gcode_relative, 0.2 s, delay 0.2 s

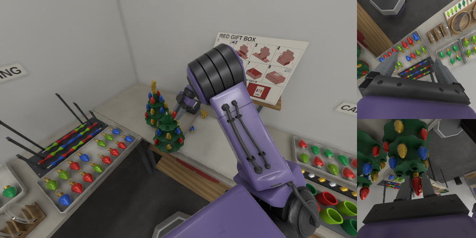R 531 -240 266, -2 57 -82, -100 0 2, 28. L 475 401 424, 0 0 -100, 21 98 -1, 94. Base. Head -28 46. Camera 122 -37 711, 61 -33 -72, -47 -88 0

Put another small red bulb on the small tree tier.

T1 G91 G1 X0.0 Y0.1 Z-0.6 A0.0 B0.0 C0.0 S23.3
